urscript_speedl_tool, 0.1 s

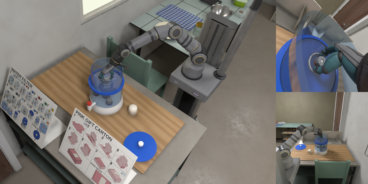R -65 1090 1035, 2 100 2, -89 3 -45, 40, tips 13 13 104, 20 66 106, 5 65 105. Base. Camera 1317, 9 75 66, 99 -11 0

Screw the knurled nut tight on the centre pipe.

speedl(in_tool([-0.007, 0.004, -0.006, 0.06, 0.00, -1.28]), a=5)
rq_move(128)
set_thumb([0.000, 0.000, 0.000])
set_index([0.000, 0.000, 0.000])
set_middle([0.000, 0.000, 0.000])
set_base([0.000, 0.000, 0.00])
